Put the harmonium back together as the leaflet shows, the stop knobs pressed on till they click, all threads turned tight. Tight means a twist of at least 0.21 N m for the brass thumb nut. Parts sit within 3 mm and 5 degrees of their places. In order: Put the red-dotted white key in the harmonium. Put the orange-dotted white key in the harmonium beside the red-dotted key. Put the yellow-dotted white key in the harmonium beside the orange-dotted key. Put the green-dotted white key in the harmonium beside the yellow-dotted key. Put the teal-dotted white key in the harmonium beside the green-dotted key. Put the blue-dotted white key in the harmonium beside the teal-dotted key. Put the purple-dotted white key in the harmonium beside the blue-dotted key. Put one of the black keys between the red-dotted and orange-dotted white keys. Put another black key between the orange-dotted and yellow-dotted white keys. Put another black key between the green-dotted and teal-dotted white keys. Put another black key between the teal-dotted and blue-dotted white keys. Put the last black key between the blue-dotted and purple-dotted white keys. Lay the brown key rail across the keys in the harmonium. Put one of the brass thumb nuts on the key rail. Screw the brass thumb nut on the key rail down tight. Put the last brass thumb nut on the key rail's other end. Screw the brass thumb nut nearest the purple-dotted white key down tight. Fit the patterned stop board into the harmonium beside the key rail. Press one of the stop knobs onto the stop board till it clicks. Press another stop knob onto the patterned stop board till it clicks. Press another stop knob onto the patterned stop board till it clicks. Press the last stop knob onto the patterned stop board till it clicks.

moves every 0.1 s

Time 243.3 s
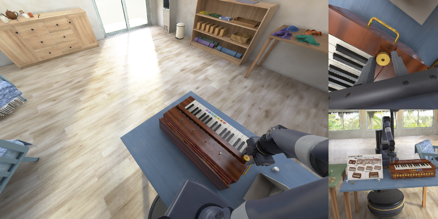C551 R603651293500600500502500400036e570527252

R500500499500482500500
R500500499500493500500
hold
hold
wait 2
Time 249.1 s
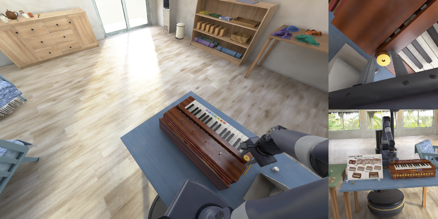C551 R603651293500600500468500595036e570527252

R500499500499449500500
R500500500500449500500
R500500499500448500500
R500500499500448500500
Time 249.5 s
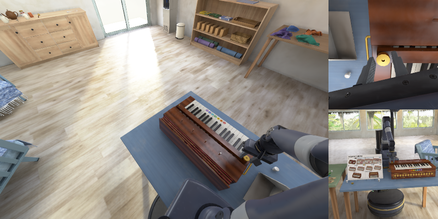C551 R603651293500600500411500545036e570527252

R500500499500448500500
R500500499500448500500
R500499500500447500500
R500499500500447500500
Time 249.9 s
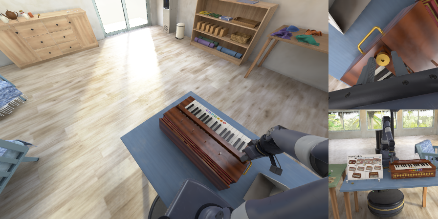C551 R603651293500600500405500468036e570527252

R500500499500448500500
R500500499500449500500
R501500499500447500500
R501499500500448500500
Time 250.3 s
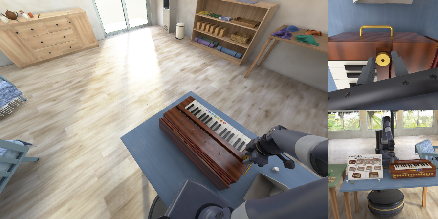C551 R603651293500600500454500411036e570527252

R500499500500447500500
R499500499500455499500
R500501499500469499500
R500500500500482500500
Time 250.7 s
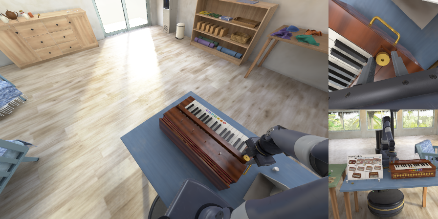C551 R603651293500600500510500401036e570527252

hold
R500500499
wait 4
R500500500
hold
hold
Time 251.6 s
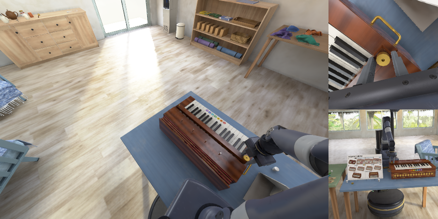C551 R603652293500600500513500401036e570527252

hold
R501500500500500500464
hold
R500500499
hold
